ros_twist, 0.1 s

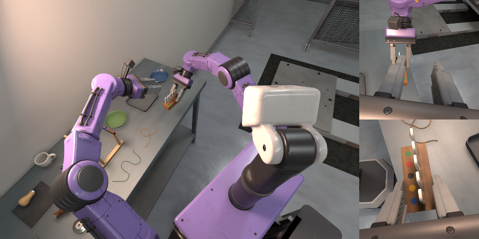R 593 -235 114, -8 67 -74, 99 11 -1, 39. L 557 -105 316, -7 -87 -49, -100 8 -1, 40. Base. Camera 61 190 870, 44 -37 -82, -67 -74 -2

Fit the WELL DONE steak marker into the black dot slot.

right_twist: {linear: {x: 0.007, y: -0.039, z: -0.155}, angular: {x: 0.07, y: 0.03, z: 0.21}}
right_gripper: {position: 0.029}
left_twist: {linear: {x: -0.053, y: 0.102, z: 0.050}, angular: {x: 0.00, y: 0.00, z: 0.00}}
left_gripper: {position: 0.040}
cmd_vel: {linear: {x: 0.000, y: 0.000}, angular: {z: 0.00}}
